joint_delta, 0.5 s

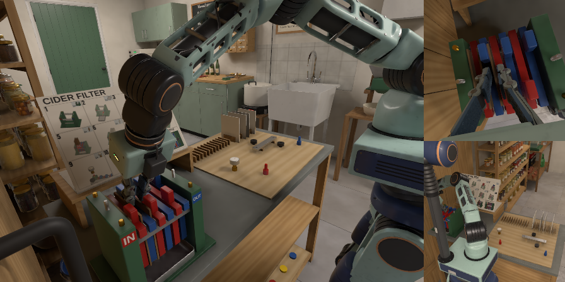R joints -41 59 44 75 -73 66 105, 414 545 195, 48 -1 -88, -2 -100 0, 14. Torso joints 444. Base. Camera -2 723 486, 65 -66 -38, -72 -69 -4

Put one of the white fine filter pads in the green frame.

R511470510504522514478501
